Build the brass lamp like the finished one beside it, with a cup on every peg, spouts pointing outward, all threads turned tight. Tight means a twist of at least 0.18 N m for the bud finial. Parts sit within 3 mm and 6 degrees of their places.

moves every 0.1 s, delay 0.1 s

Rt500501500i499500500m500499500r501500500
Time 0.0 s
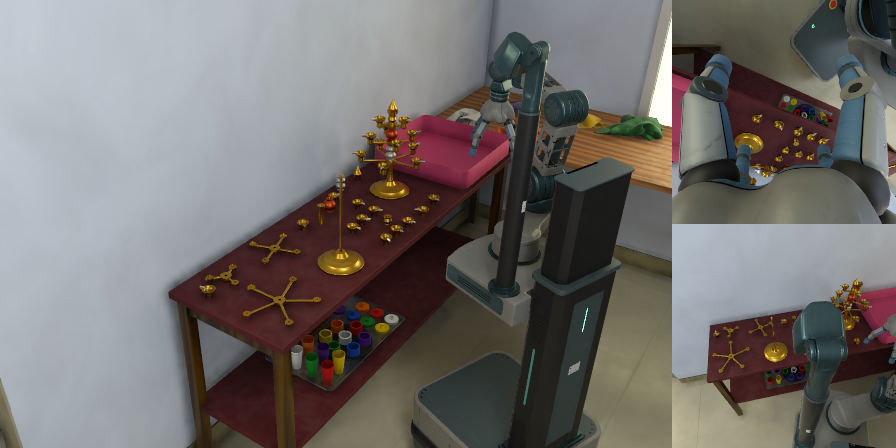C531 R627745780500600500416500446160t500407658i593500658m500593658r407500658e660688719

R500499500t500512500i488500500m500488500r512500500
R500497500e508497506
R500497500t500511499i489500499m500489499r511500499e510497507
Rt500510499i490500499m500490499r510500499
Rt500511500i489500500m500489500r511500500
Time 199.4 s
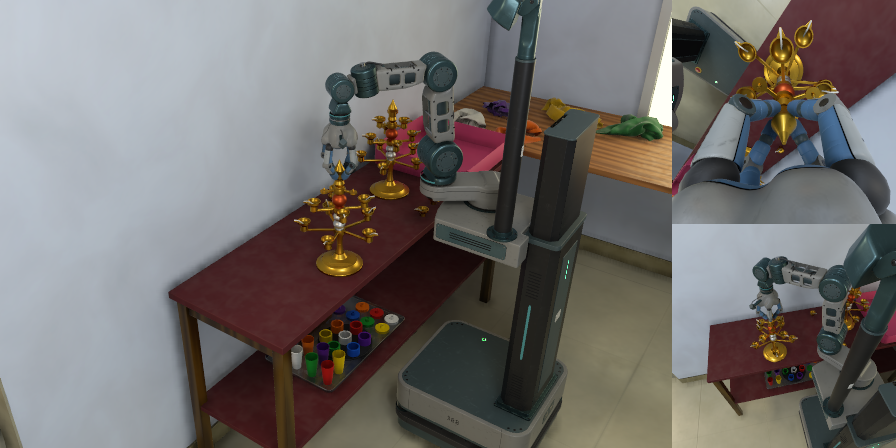C531 R500738720500600500424500565020t500481658i519500657m500520658r480500658e570668739

R500499502500557499500
R501499502500558500500
R501499501500558500500
R501499501500557500500
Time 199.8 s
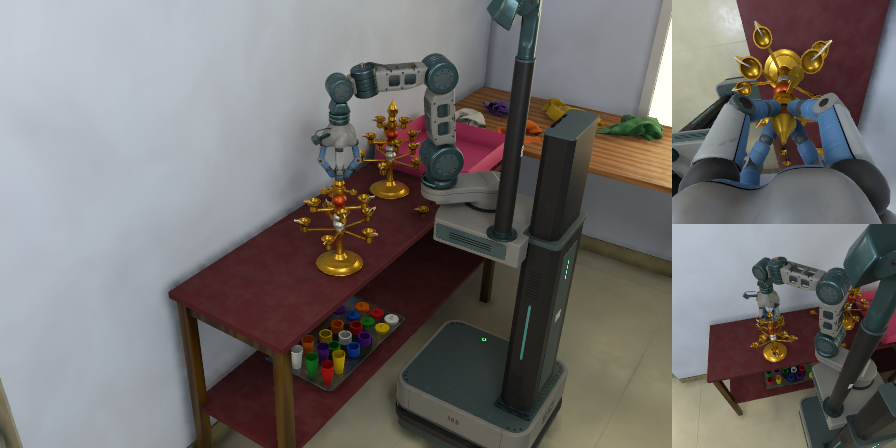C531 R500738720500600500509500600020t500481658i519500657m500520658r480500658e571668735

R501499501501557500500t500508496i491500495m500489495r510500495
R501499501501558500500t500502499i498500499m500497499r502500499
R501499501500551500500t500498500i502500500m500502500r498500500
R501499501500529500500t500497500i504500500m500504500r497500500
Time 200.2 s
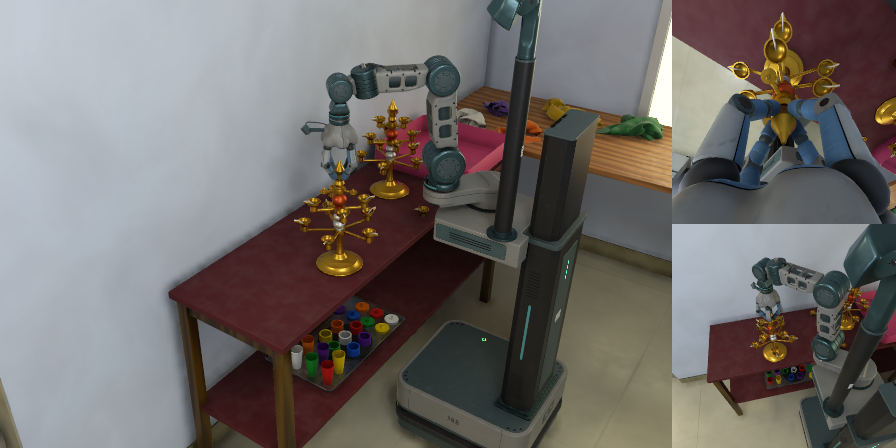C531 R500738720500600500573500568021t500480658i520500657m500520658r479500658e572668730

R501500501500510500500t500493500i507500500m500507500r494500500
Rt500487499i513500500m500511499r488500499
R500500500t500489499i509500500m500509499r492500500
Rt500495499i505500500m500505499
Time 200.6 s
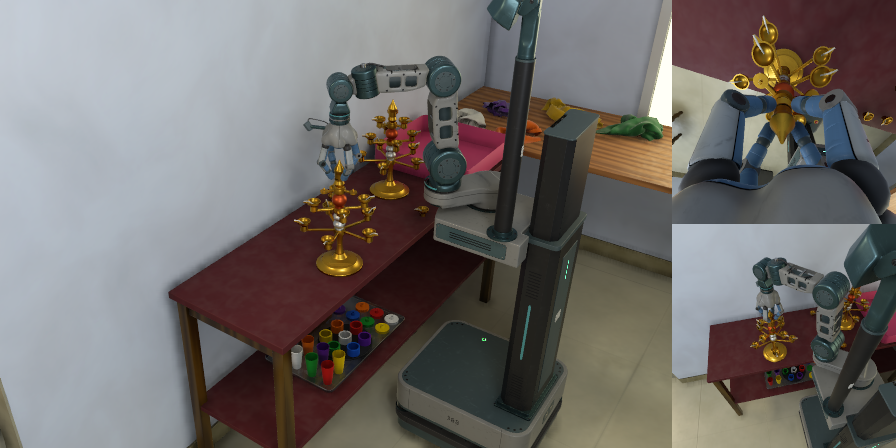C531 R500738720500600500589500546035t500473658i527500657m500527658r473500658e572668729

R500500500500498500500
R500500500500481500500
R500499500500458500500t500501500
R500499500500446500500
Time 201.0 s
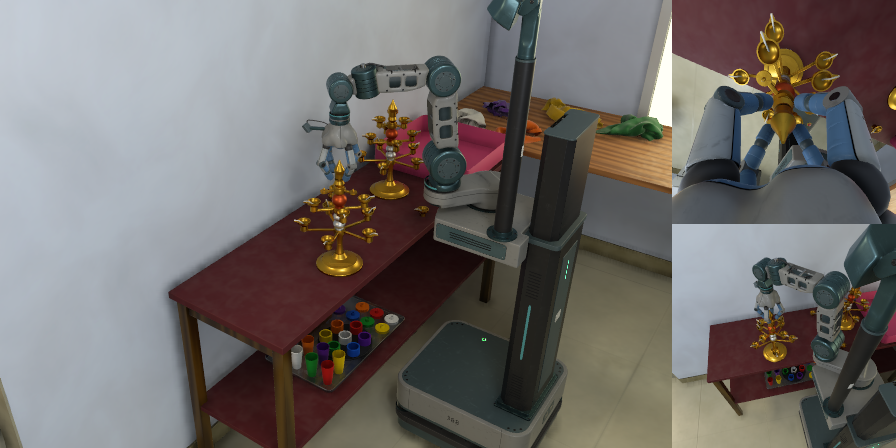C531 R500738720500600500583500556045t500467657i532500657m500532657r468500658e572668729

R500500500500443500500
R500500500500443500500
R500500500500443500500
R500500501500442500500
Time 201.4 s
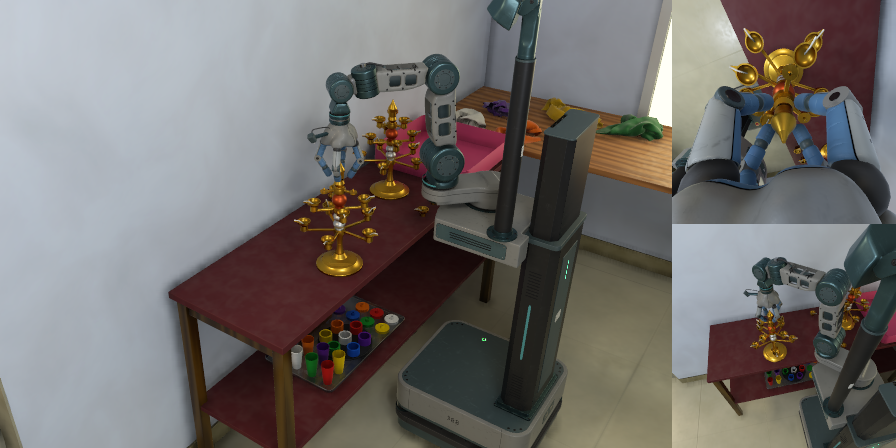C531 R500738720500600500506500600044t500468657i532500657m500532657r468500658e571668733

R500500501500442500500
R500500500500443499500
R500500500500443499500
R500500500500443500500
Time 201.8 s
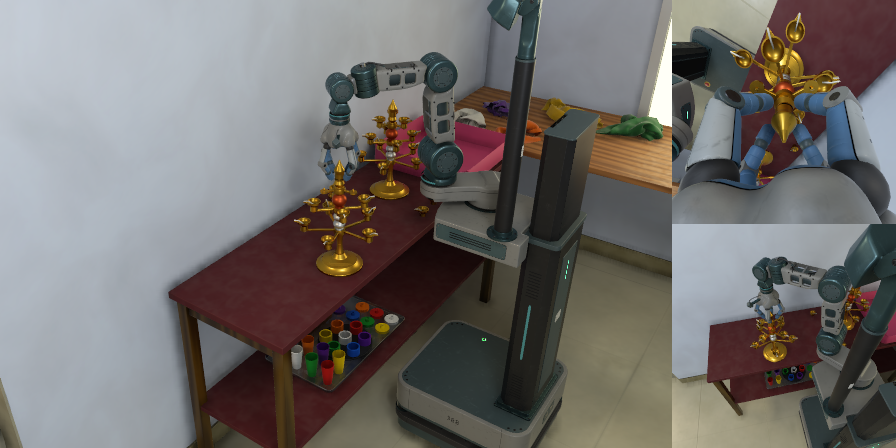C531 R500738720500600501429500571044t500468657i532500657m500532657r468500658e570668738

R500499500499443500500
R500499500500443500500
R500500500500443500500
R500500500500443500500
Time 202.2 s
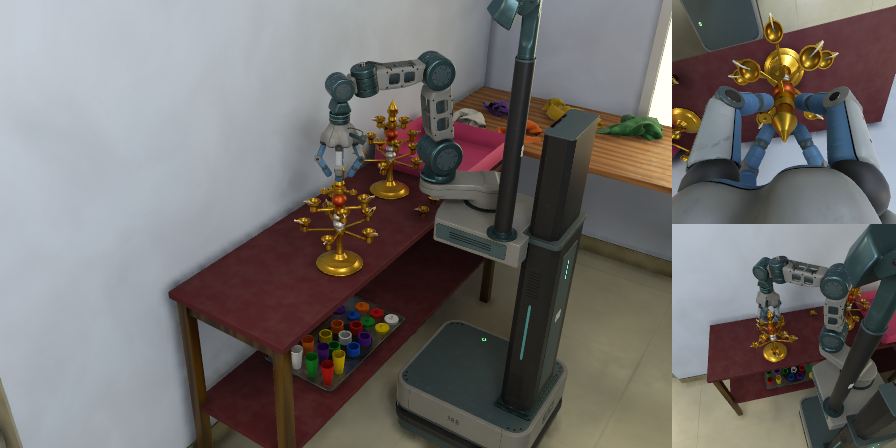C531 R500738720500600500400500495044t500468657i532500657m500532657r468500658e569668742

R500500500500443499500
R500500500500443499500
R500500500500443500500
R500500501500443500500
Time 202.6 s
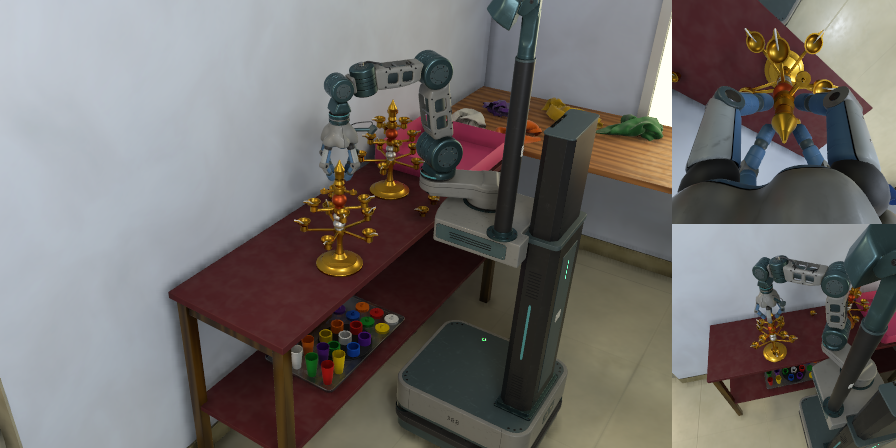C531 R500738720500600500438500422044t500468657i532500657m500532657r468500658e568668745

R500500501500442500500t500503500i497500500m500497500r504500499
R500500500500442500500t500504500i496500500m500496500r506500499
R500500500500443500500t500504500i496500500m500496500r506500500
R501500500500443500500t500504500i496500500m500496500
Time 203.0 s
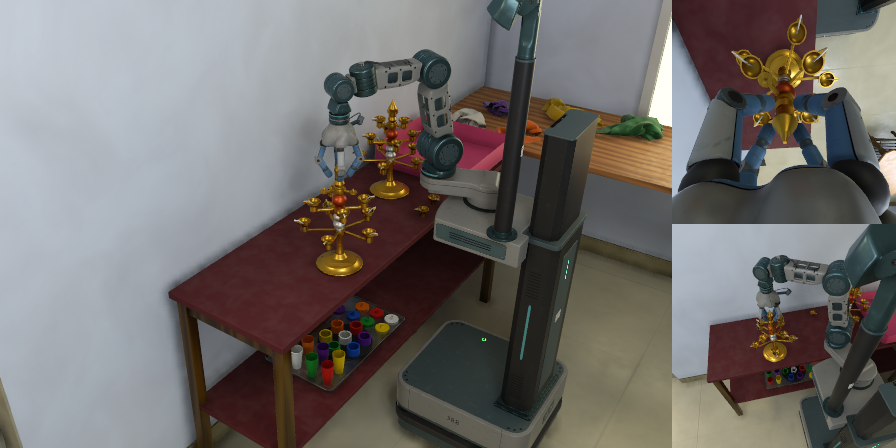C531 R500738720500600500507500400040t500470657i530500657m500530657r470500657e567669748

R500500500500443500500t500504500i496500500m500496500r504500500
R500499500500443500500t500504500i496500500m500496500r505500500
R500499500500443500500t500504500i496500500m500496500r505500500
R500500500500443500500t500504500i496500500m500496500r505500500
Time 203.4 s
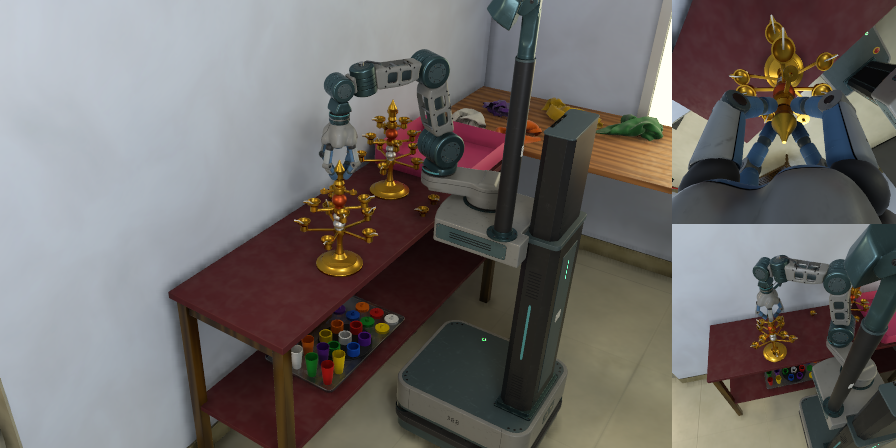C531 R500738720500600500585500447030t500476657i525500657m500525657r477500657e566669750

R500500500500446500500t500504500i496500500m500496500r500500499
R501500501500480500500t500504500i496500500m500495500r499500499
R501500501500525500500t500499500i495500500m500501500r499500500
R500500500499551500500t500502498i497500498m500496498r506500498
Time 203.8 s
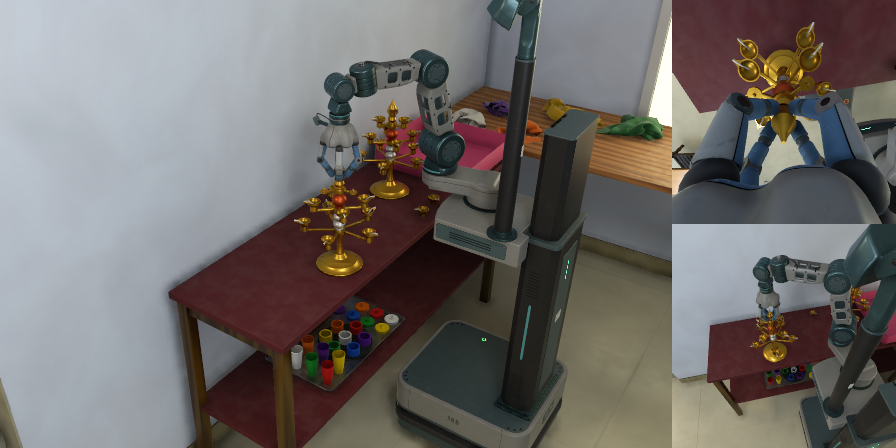C531 R500738720500600501600500491024t500479658i521500657m500522658r477500657e565670751

R500500500500557500500t500507497i492500496m500491496r512500496
R500500500500557500500t500510496i487500493m500484493r517500493
R500500500500558500500t500509496i486500493m500485493
R500499500500558500500
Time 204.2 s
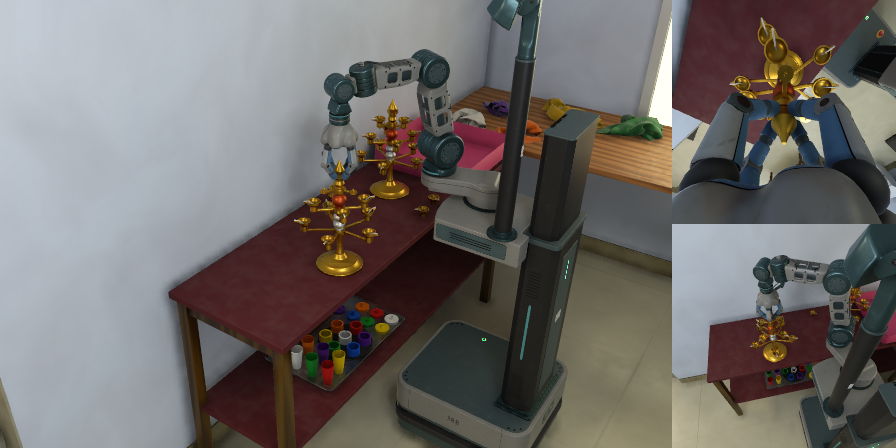C531 R500738720500600500569500428021t500480657i520500657m500521657r479500657e566669750

R500499500500557500500
R500499500500557500500
R500499500500558500500
R500499500500558500500
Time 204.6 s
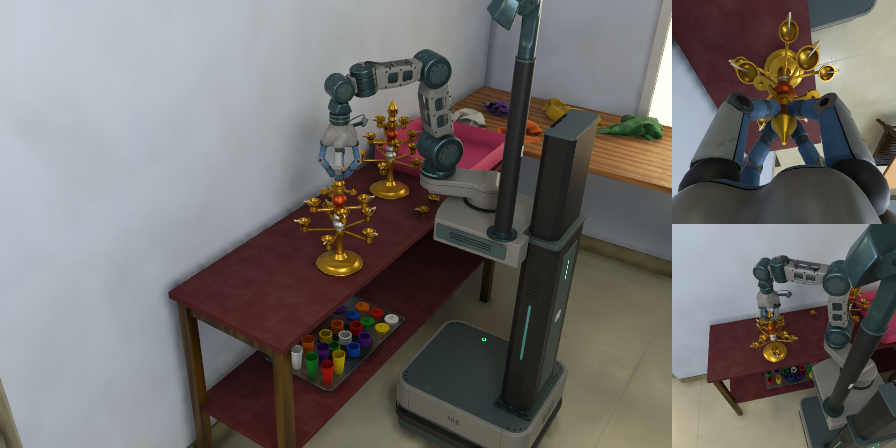C531 R500738720500600500481500402021t500481656i520500657m500520657r480500657e567669748

R500499500500557500500
R499499501500557500500
R499499501500558500500
R499499501500558500500
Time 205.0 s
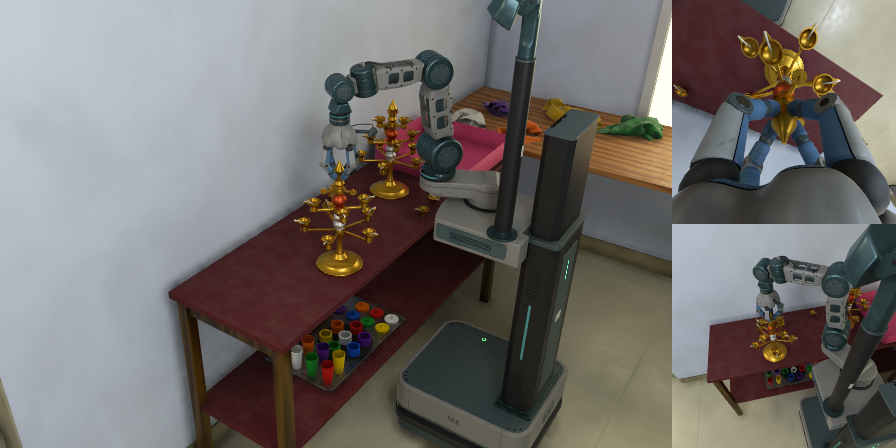C531 R500738720500600500414500449021t500480656i520500657m500520657r480500657e568668745

R500499501500557500500
R500499501500557500500
R500499501500558500500
R500499501500558500500m501486493
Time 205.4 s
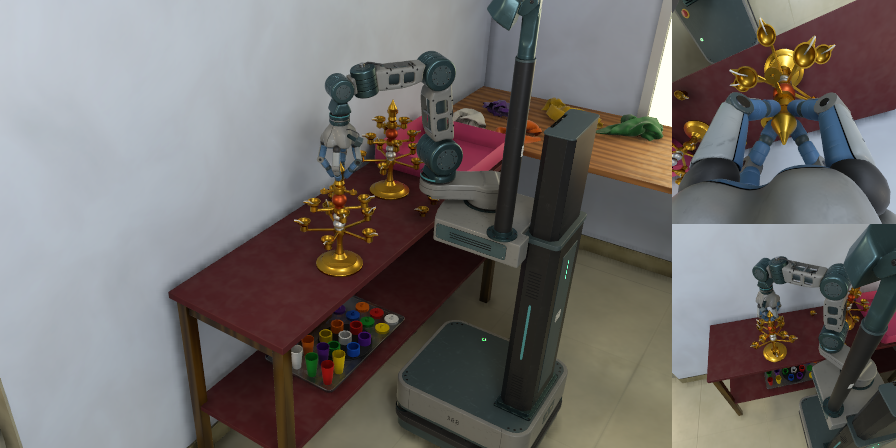C531 R500738720500600500402500520021t500480656i520500657m500520657r480500657e569668741

R500499501500557500500m501486493
R500499501500557500500m501486493
R500499502500558500500m502486493
R500499502500558500500m502486493
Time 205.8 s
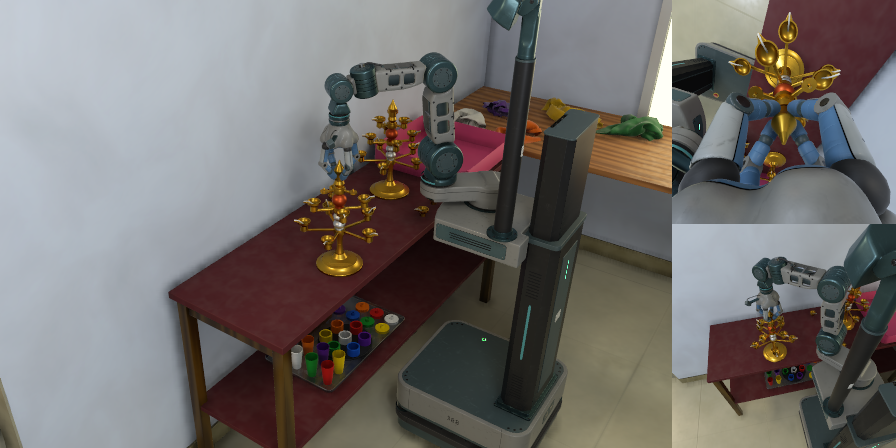C531 R500738720500600500450500586021t500480656i520500657m500520657r480500657e570668737

R501499501500557500500m502486493
R501499501501557500500m502486493
R501499501501557500500t500507497i489500494m502488494r513500494
R501499501500558500500t500503499i495500498m501495498r505500498
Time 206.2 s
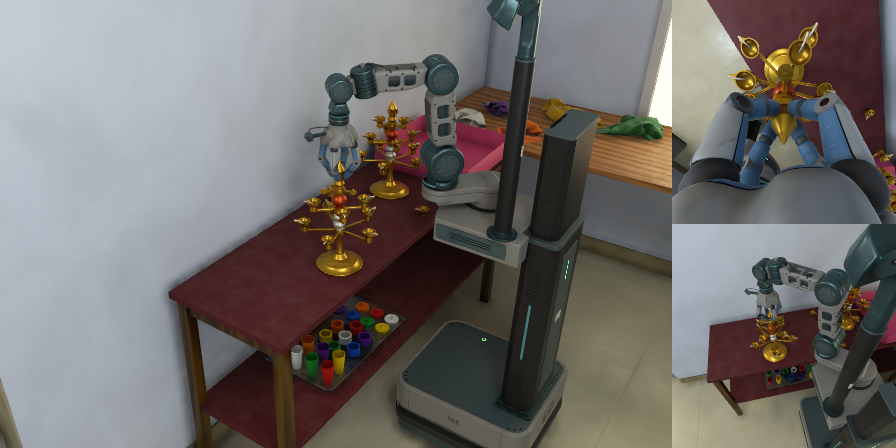C531 R500738720500600500531500595021t500480656i520500657m500520657r480500657e571668733

R501499501500556501500t500499500i501500500m500501500r499500500
R501499501501538500500t500497500i503500500m500503500r497500500
R501499501501516500500t500495500i505500500m500505500r496500500
Rt500490500i511500500m500510500r490500500
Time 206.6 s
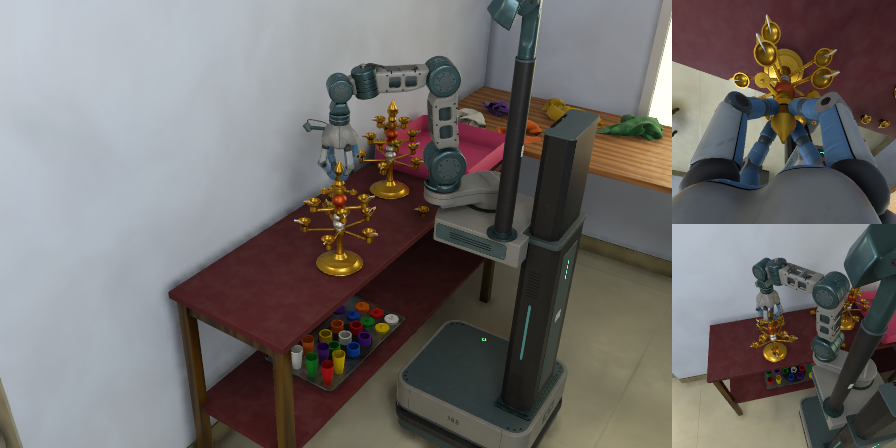C531 R500738720500600500588500547026t500477657i522500657m500522657r477500657e572668729

R500500500500500500500t500490500
Rt500494500i507500500m500506500r494500500
hold
R500500500500498500500
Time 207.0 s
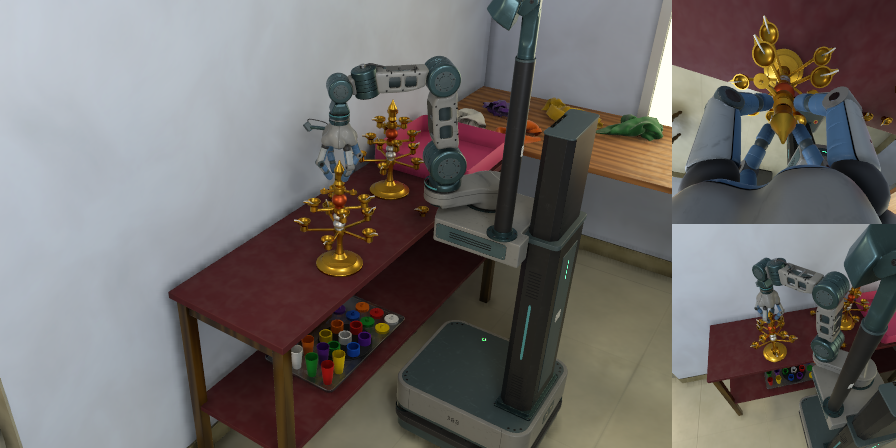C531 R500738720500600500589500546044t500468657i532500657m500531657r469500658e572668728

R500500500500481500500
R500500500500459500500
R500500501500446500500
R501500501500443500500
